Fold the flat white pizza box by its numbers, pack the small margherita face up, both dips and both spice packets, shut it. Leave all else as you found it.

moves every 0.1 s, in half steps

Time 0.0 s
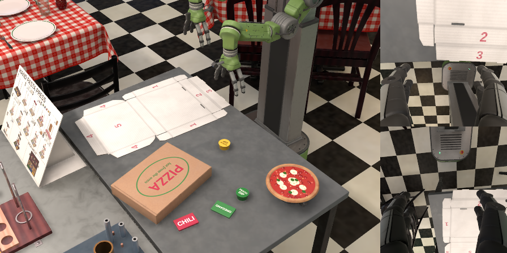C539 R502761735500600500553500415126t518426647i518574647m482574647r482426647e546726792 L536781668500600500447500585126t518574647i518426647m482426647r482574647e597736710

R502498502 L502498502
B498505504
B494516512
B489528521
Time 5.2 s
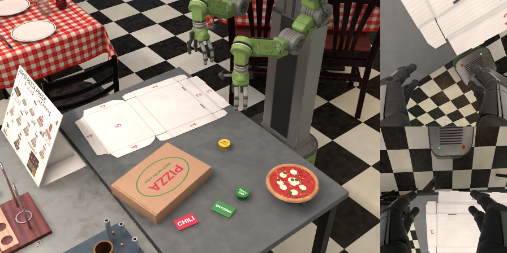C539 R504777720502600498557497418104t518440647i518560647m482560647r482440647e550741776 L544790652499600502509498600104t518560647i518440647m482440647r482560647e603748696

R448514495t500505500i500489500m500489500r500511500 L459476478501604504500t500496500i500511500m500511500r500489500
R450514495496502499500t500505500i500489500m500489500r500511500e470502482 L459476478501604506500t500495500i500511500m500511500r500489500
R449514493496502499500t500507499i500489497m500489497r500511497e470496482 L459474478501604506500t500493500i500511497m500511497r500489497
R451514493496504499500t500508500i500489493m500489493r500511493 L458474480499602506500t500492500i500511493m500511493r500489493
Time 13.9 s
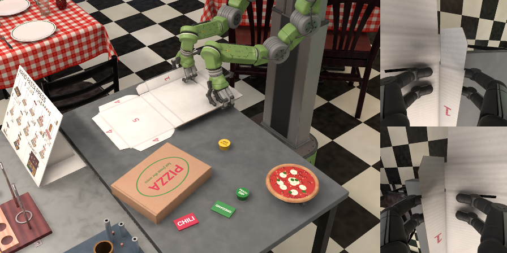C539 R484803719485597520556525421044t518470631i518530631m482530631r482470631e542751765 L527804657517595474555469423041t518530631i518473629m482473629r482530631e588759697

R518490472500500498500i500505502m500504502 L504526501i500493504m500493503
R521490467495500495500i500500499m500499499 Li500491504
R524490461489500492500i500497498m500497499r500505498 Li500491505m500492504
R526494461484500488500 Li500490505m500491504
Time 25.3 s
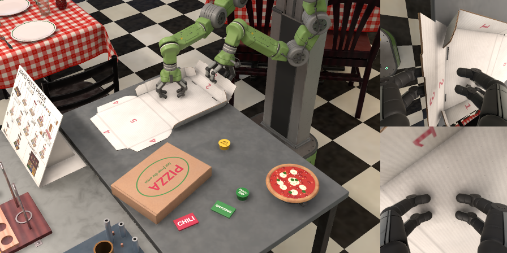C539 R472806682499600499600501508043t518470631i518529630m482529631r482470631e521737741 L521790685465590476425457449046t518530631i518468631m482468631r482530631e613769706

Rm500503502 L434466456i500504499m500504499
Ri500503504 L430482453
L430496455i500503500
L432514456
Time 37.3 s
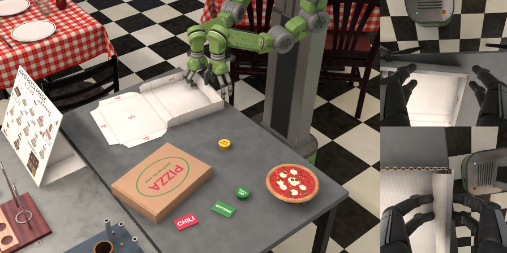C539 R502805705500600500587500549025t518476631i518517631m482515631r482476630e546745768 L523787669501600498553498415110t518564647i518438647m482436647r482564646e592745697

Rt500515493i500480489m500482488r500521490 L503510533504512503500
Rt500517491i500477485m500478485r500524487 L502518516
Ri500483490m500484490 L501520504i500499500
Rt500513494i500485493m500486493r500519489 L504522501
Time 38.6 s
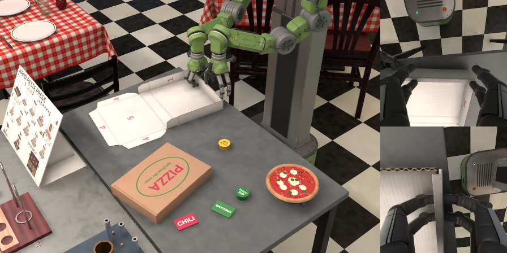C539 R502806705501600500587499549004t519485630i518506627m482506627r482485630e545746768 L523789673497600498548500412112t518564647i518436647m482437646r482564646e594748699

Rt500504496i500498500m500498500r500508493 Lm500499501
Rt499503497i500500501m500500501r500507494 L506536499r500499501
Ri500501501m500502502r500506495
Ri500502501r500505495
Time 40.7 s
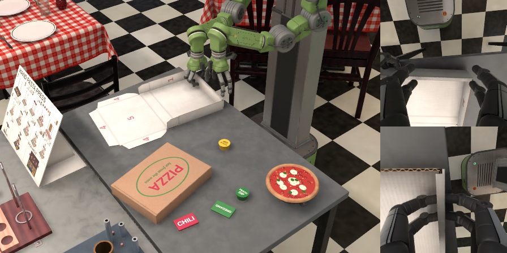C539 R502805705500600500587500549005t518487629i518508631m482508631r482486629e546745768 L524787673500600500549500413112t518564647i518436647m482436646r482564647e594745698

R502498502t500501500i500499500m500499500r500501500 L496500483500482500500t500491500i500510500m500510500r500490500
Rt500499500i500501500m500501500r500499500 L494498475500472500500t500489500i500512500m500513500r500488500
R502492502t500498500i500501500m500502500r500499500 L492498471500466500500t500491500i500512500m500513500r500488500
R502468500i500502500m500502500r500498500 L490498468500462500500t500494500i500512500m500513499r500488500
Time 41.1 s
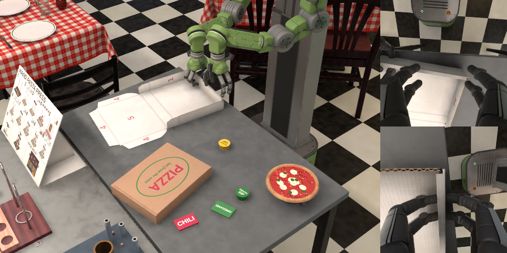C539 R502805705500600500587500549007t518486630i518509631m482509631r482485630e546745768 L523787669500600500561500421093t518555647i518446647m482447646r482554647e591744696

R500440500500504500500t500498499i500502499m500502499r500498499 L490500468500462500500t500496499i500512495m500513493r500488495
R490424503500524500500t500494500i500510500m500509500r500493500 L490498468498464500500t500495500i500512491m500513488r500488491
R480426509500550500500t500489501i500515500m500515500r500488501 L492498469498464502500t500493500i500513486m500513486r500487486e484498484
R470452512500578500500t500492501i500513500r500490501 L491498466500464502500t500491496i500512488m500511490r500488488e486498484
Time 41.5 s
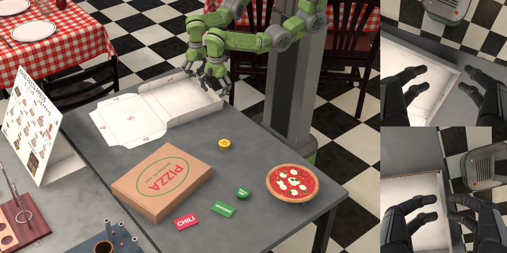C539 R500791705500600500594500533022t518479630i518517631m482517631r482479630e545741767 L520787661500600500582500442068t518547647i518463638m482466636r482537638e588742693

R463482515502596500500r500495501e487498492 L491498466500464500500t500491492i500511492m500509495r500489492e483496481
R460498514502604500500r500500501 L490500468500462500500t500491489i500503497m500503499r500497497
R458500514500604500500 L490500468500462500500t500488487i500503499m500503499r500497499
R459500516500604500500r500501500 L490498468498464500500t500490491i500503500m500502500r500497500
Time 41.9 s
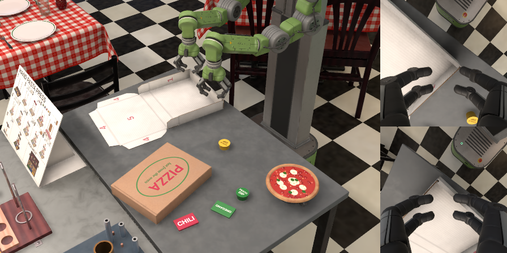C539 R492789708500600500596500471034t518475631i518525631m482525631r482474631e541742765 L518787655500600501593500463048t518536638i518472631m482473631r482528631e584740689

R461500517500604500500 L490496468498464500500t500492495
R461498517500604500500 L490498468500464502500t500499502i500503499m500503499r500497499
R459498516500604500500 L492498469500464502500t500499502i500511496m500511496r500489496
R460498514500604500500 L492498469500464500500t500502499i500501500m500500499r500499500
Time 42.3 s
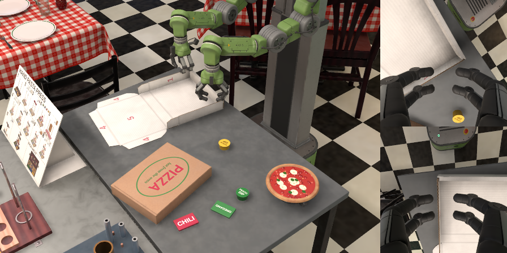C539 R483789711500600500542500409034t518475631i518525631m482525631r482475630e536745764 L516787647500600500600500492036t518528633i518477630m482477630r482523630e581738686

R460500514500604500500 L490498468498464500500t500497498m500499501
R460498514500604502500 L491498466498462500500i500495502m500495502r500505502
R461498517502604502500 L492498469500464502500
R461498517500604500500 L490498468500464502500
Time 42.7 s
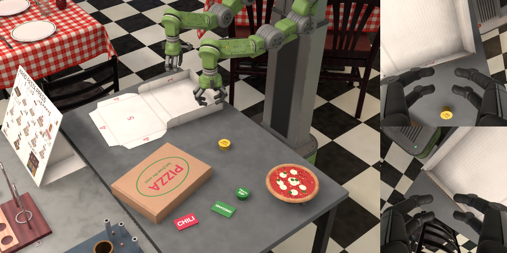C539 R474789714500600500469500405034t518475631i518525631m482525631r482475630e530747762 L514787640500600500598500519034t518526631i518476630m482476630r482524630e578735682

R462500515500602500500 L492498469498464500500m500499500
R468498514500584500500 L494498475498470500500
R478498509500560500500 L496498483500480500500
R489498506500532502500 L499498492500490502500
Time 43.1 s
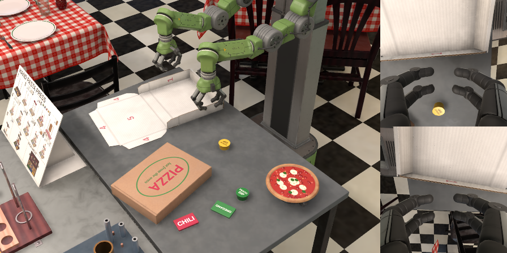C539 R467789716501600500420501440034t518475631i518525631m482525631r482475630e525749761 L512787635501600500592499539034t518525631i518475630m482475630r482524630e575732678

R497498504500512502500
hold
R504498501 L502498502500500500500
hold
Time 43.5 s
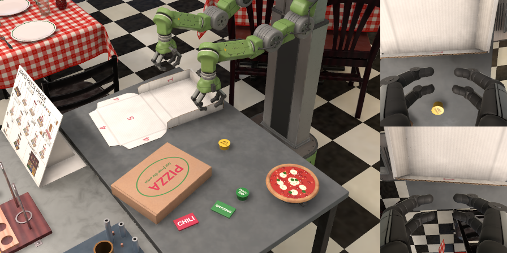C539 R466789716500600500417500444034t518475631i518525631m482525631r482475630e525749761 L512787634500600500591500541034t518525631i518475630m482475630r482524630e575733678

hold
hold
B507500500
B518500500
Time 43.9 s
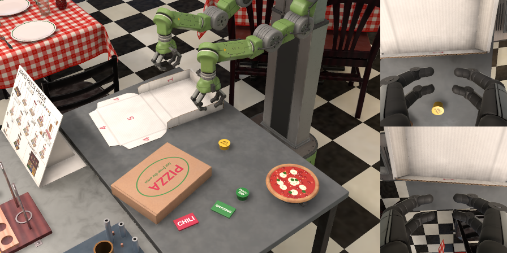C539 R466789716500600500417500444034t518475631i518525631m482525631r482475630e525749761 L512786634500600500591500541034t518525631i518475630m482475630r482524630e575732678

B531500501
B540500501
B544500501
B544499500
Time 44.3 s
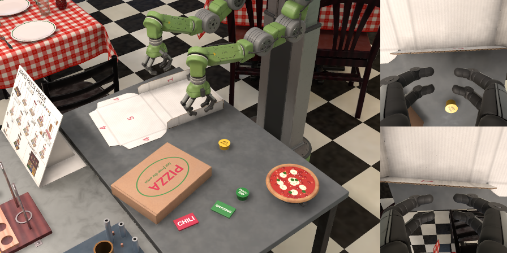C539 R454789707500600500417500444034t518475631i518525631m482525631r482475630e512749752 L499787625500600500591500541034t518525631i518475630m482475630r482524630e562732669

B538499500
B529500500
B516500501
hold
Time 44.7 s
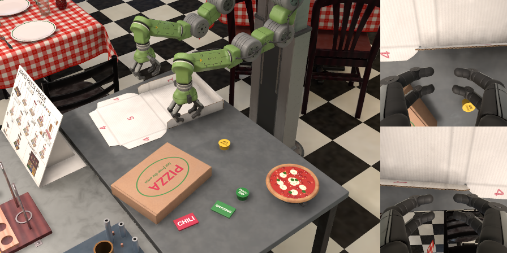C539 R443789699500600500417500444034t518475631i518525631m482525631r482475630e502749745 L488787617500600500591500541034t518525631i518475630m482475630r482524630e553733662

hold
hold
hold
hold
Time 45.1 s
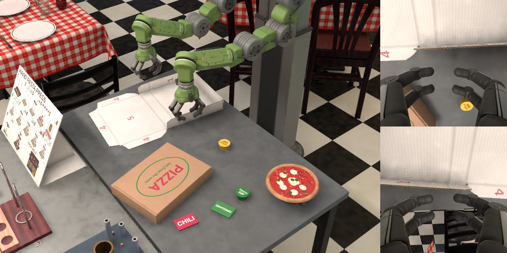C539 R444789700500600500417500444034t518475631i518525631m482525631r482475630e502749745 L490786618500600500591500541034t518525631i518475630m482475630r482524630e552732662

hold
hold
hold
hold
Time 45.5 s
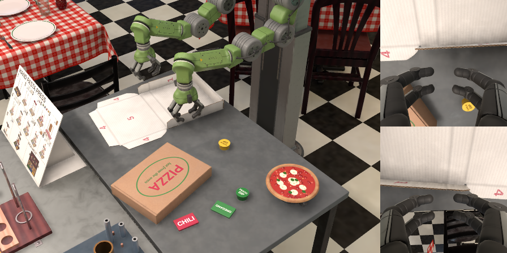C539 R443789699500600500417500444034t518475631i518525631m482525631r482475630e502749745 L489787617500600500591500541034t518525631i518475630m482475630r482524630e552732662

R499514508 L497518508
R494530511 L488540514500502500500
R492540515500502500500 L485550518
R492536513 L485548518
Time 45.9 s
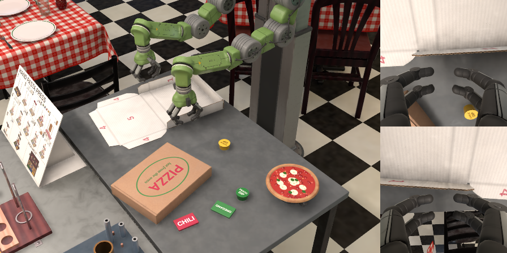C539 R442794701500600500417500444034t518475631i518525631m482525631r482475630e502752746 L487793620500600500592499540034t518525631i518475630m482475630r482524630e551735662

R499536506 L492544515
R507534493 L494536515498504502500
R513522480500486500500 L489520521500514502500
R512508471500470500500 L482508526500528502500
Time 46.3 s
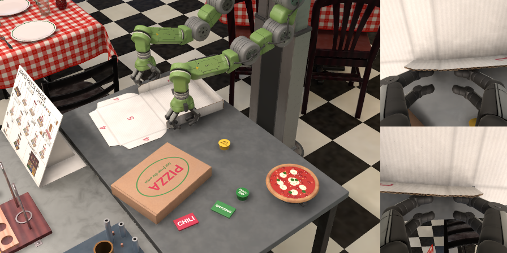C539 R443801700500600500419500442034t518475631i518525631m482525631r482475630e503755746 L485801623500600500593500537034t518525631i518475630m482475630r482524630e550738664

R506500473500450500500 L481500521500550500500
R505500477498434500500 L483500520500568500500
R516500484498426500500 L498500526500572500500
R533498495500426500500 L519498537500568500500
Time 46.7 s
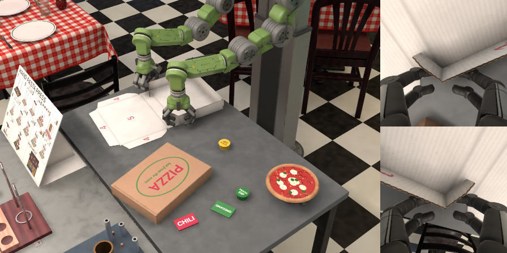C539 R444801695500600500450500413034t518474631i518525630m482525631r482475630e503754744 L482801627500600500600500495035t518526631i518476630m482475630r482524630e549739665

R561498511500426500500 L551498556500564500500t500498499i500499500
R581498526500424500500t501502500 L576500572500560500500
R599498539500422500500 L599500583500558500500e597548558
R607500544500422500500 L608500588502558500500t500497499
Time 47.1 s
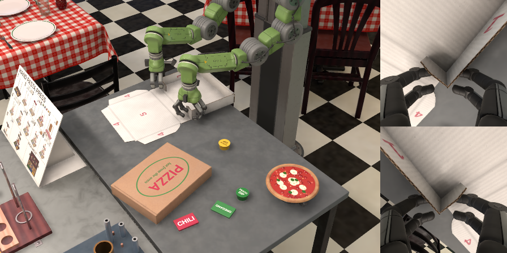C539 R458801700500600500502500400036t519473631i518525631m482525631r482475630e514756751 L495801640500600499588500453036t518527631i518475630m482475630r482524630e564747675

R605500544500420500500t500503499 L605500586502560500500t500496499
R597500540500420498500t500503499 L596500577500564498500i500499501
R579500530500422498500t500504499 L574500561500566498500
R555500522500428498500i500501500 L552500544502564498500
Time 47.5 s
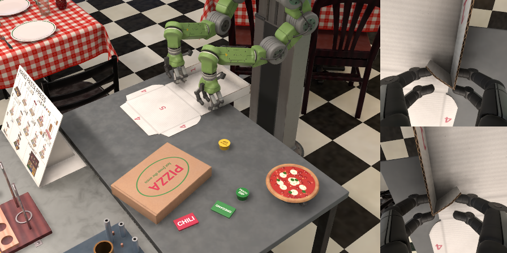C539 R478801708500600499555500417035t519474631i518525631m482525631r482475630e529757763 L515801656499600499559500419035t518525631i518474631m482475630r482524630e584752687

R529500524502452498500 L538500518502542498500
R507500533 L535500497
R499498538t499501499 L537500485i500501499
R499498538t499499500i500499500 L537500485t500501500
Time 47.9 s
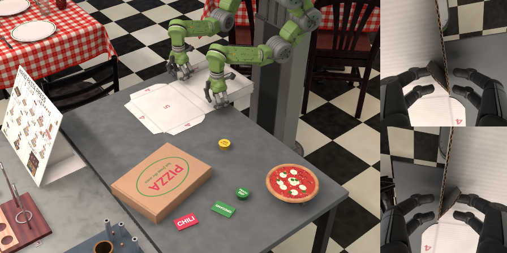C539 R481801713500600500571500430033t519477630i518527631m482525631r482475630e533756768 L521801657499600500543501410034t518523630i518473631m482475630r482524630e591753689

R500498526500500500500t500498500 L523498491i500502499
R501500506i500498500 L506498499
R496498475 L475496506t500501500
R489494452 L450494507i500502499
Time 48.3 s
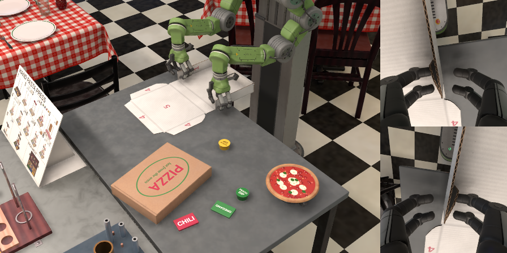C539 R480801716500600500571500430034t519475630i518526631m482525631r482475630e533756768 L523801656499600500543500410034t518524630i518474631m482475630r482524630e591753689

R475488452 L445488492
R462478466 L455478477
R466444481 L471444476i500500501
R479416491 L486418484
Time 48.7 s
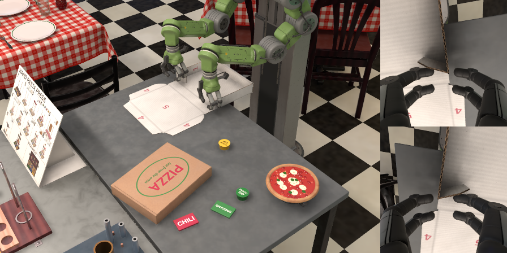C539 R474796708501600500571500430033t519475630i518525631m482525631r482475630e526753761 L513796652500600501543500410033t518525630i518475630m482475630r482524630e581750685

R492434499 L497436493
L502474498
Li500500499
hold
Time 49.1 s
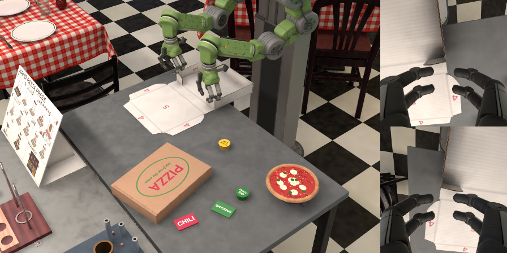C539 R473787707500600500571500430033t519475630i518525631m482525631r482475630e524748759 L513787651500600500543500410034t518525630i518475631m482475630r482524630e580745684

hold
R502498500
R510498501500496500500t500496500i500503499m500503499r500497500 L498496502500504500500t500504500i500497500m500496500r500504500
R533500499500476500500t500495500i500505499m500505499r500495500 L484486500498514502500t500505500i500495500m500495500r500505500
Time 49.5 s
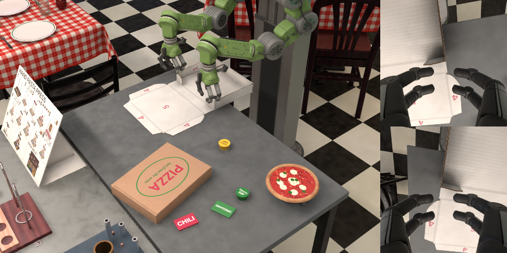C539 R473787707501600500572500431034t519475630i518525631m482526631r482475630e525748759 L512787651500600500543500410035t518525630i518475630m482475630r482525630e579745684

R559504496500452500500i500505500m500504500 L468476497498524502500r500505500
R586508494500428500500 L454468493497536504500
R602510493500414500500 L445460492495544503500
R610512492500406500500 L441456491495548503500
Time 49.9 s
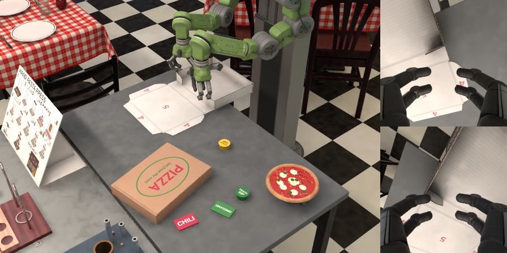C539 R489789706500600500596500471043t519470630i518530631m482529631r482470631e532748766 L503781650498600499520499402043t518530630i518470630m482470630r482530631e571743680

R604516491498406500500 L438456493495548503500
R588534491498406498500 L438456493495548505500
R566550491500410498500 L439456491495548505500
R537558493500428498500 L439456491493546503500
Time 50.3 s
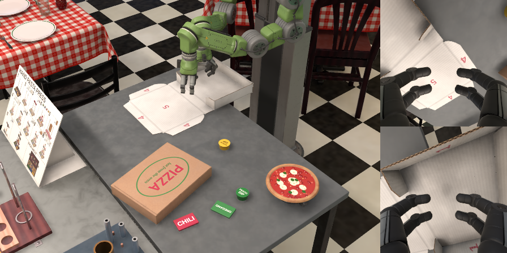C539 R507796704499600500593500537043t519470630i518530631m482529631r482470631e537749773 L490772648495600497485496401043t518530630i518470630m482470630r482530631e559738677

R515556496500448498500 L439456491493546503500
R504550499500474498500 L440456493493548503500
R502540500498492502500 L441456491493548505500
R502522502493500509500 L441456491491546505500
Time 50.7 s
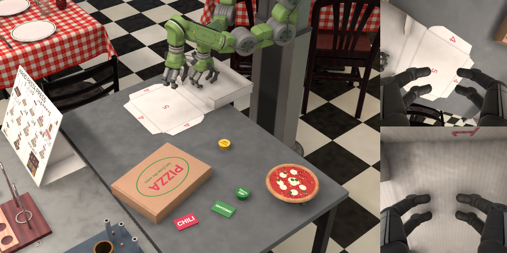C539 R509806703500600500582500558044t519470630i518530631m482530630r482470630e537753774 L477764646492600495453492412043t518530630i518470630m482470630r482530631e548733673

R503508505487500518500 L441456491492546503500
R503510507480502529500r500500501e515502563 L441456491492546503500
R501510504474502541500m500501501 L443458492492544503500
R503510507469502546500e501520589 L452466493492536503500e470448496
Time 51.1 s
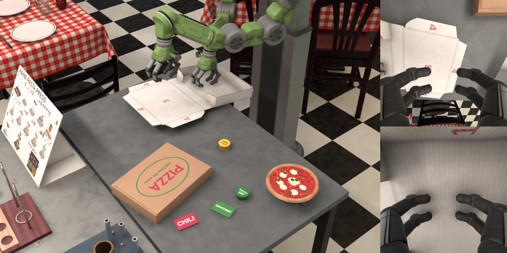C539 R509806703480597487579524556043t519470630i518530630m482529630r482470630e540754786 L464755643489599492427487433043t518530630i518470630m482470630r482530631e536727671

R501510506467500548500t499499501r500500502 L466476495494526501500
R501510504469500546500 L484488498498514502500
R500508502471500544500
R498508502474500537500i500501502m500502502
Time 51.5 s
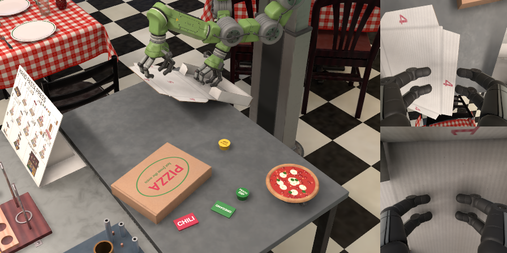C539 R509806703452581466566559547044t518470631i518530630m482529630r482470630e534756801 L459752643488599492419485443043t518530630i518470630m482470630r482530631e534720670

R498506500480500529500e462512523 L504502501e502500500
R498506500488500516500r500499502e481510507 L511508506e511510506
R496504497i500501502m500502502 L518516513
Rt501500500 L524518516
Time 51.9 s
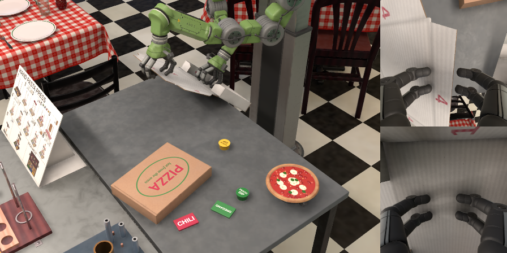C539 R509806703442570458557571541044t518470631i518530630m482529630r482471631e529757804 L461753644487599491419485443043t518530630i518470630m482470630r482530631e536722671

R496504497502502500500 L524522514
R494504497505502493500r500498501 L510524503497500504500
R492504497512502484500 L493530493495500505500
R492506497520502473500i500502502m500503502 L478542485495500507500
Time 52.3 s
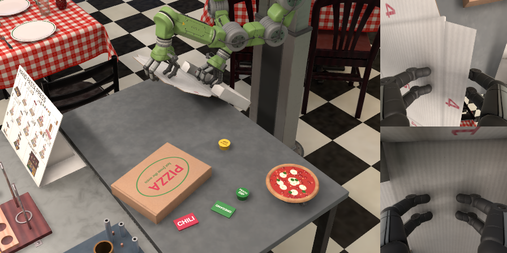C539 R509806703446575461561566544044t519470631i518530631m482530631r482471630e531757803 L463758645485598490420482443043t518530630i518470630m482470630r482530631e539728673

R492506497525502465500 L471558480495500507500
R492506497528502460500 L467574475
R492506497531502456500t499501500 L465586475
R494508497531502456500r500497502 L467600475502500498500m500499501
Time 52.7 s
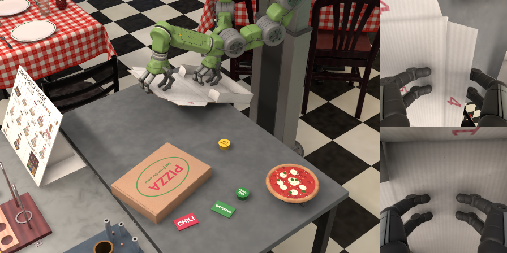C539 R509806703469592478575538554044t519470630i518530631m482530631r482471630e539757793 L457772641483598488420479444044t518530631i518470630m482471630r482531631e537735671

R494510497531500456500 L469608477503500496500i500499501
R496514497530500458500 L476608482503500496500t500500501i500501501m500501501
R498518500525502465500 L484600488t500496499i500507499m500507499r500492497
R500522502515502480500t500499501r500496503 L491580493497500506500t500492498i500513497m500513497r500486495
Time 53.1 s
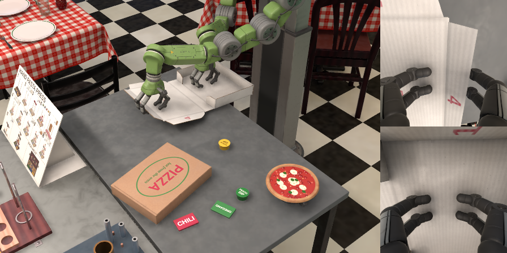C539 R509806703497600497581504558043t518471630i518530630m482530630r482471630e538755776 L452794637488599491419485443043t518531632i518472629m482472629r482532632e532736669

R502524502i500501502 L497558495494500511500t500490496i500514496m500514496r500484493
R501526504 L502538500494500511500t500490495i500509498m500509498r500485493
R501528504r500495504 L509528505495500507500t500495497i500500502m500500502r500491496
R501528504t501498502 L518514513495500505500t500498499i500494504m500494504r500495498
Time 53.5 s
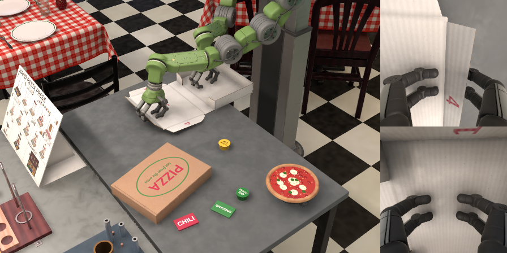C539 R509806703500600499581500558044t518471629i518531629m482531630r482472629e537755774 L451802636483598488420479443026t518526630i518484625m482484625r482526630e534740669

Rr500494504 L525504520t500497500i500497504m500497504r500495499
R501528504m500501503r500493504 L531500523500502500500t500497499m500498502r500495499
Rt500497503i500498504m500500504 L533500525503502496500i500499502m500499502r500494499
Rt500496503r500491505 L533504525505500493500t500496498i500498501m500498501
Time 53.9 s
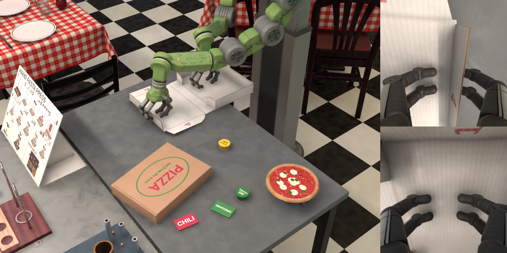C539 R509806703500600499581501558044t519472629i518532629m482532630r482472629e537755774 L456802640483598488420479444033t518529631i518480629m482480629r482530631e539745672

L527506522505500493500i500497501m500497501r500495499
Ri500498504m500500504r500491505 L516506512t500495498
Rt500496503m500499503r500490505 L504500503r500494498
Ri500498503r500490505 L482490487
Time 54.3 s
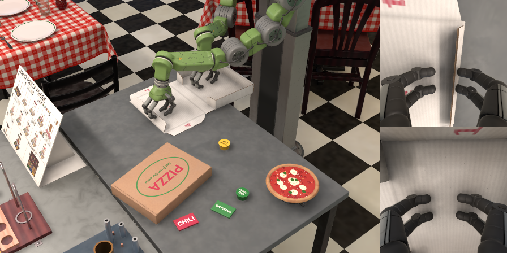C539 R509806703500600499581501558044t519471630i518531631m482531631r482472630e537755774 L458802642485598490420482443036t518530632i518478630m482478630r482530632e540745672

R499528504t500496504i500498503r500490505 L467478477t500496499i500499500m500499501
R499520504t500496504r500490505 L460456472
R499512504r500490505 L463442474r500498499
R498512502 L478456483t500503500i500494500m500494500r500503499
